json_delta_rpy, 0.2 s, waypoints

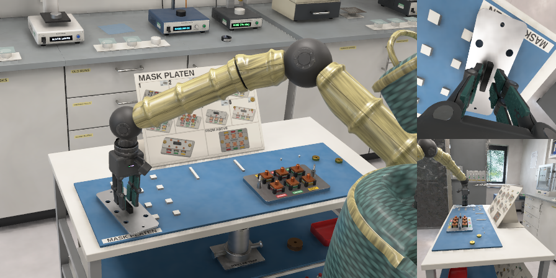R 740 318 54, 0 1 -100, -9 100 1, 25. Camera -551 823 963, 77 -45 -46, -48 -88 6

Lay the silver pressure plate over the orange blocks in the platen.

{"arm": {"position": {"x": -0.9, "y": -0.5, "z": -9.7}, "rotation": {"roll": 0.0, "pitch": -0.1, "yaw": 0.1}}}
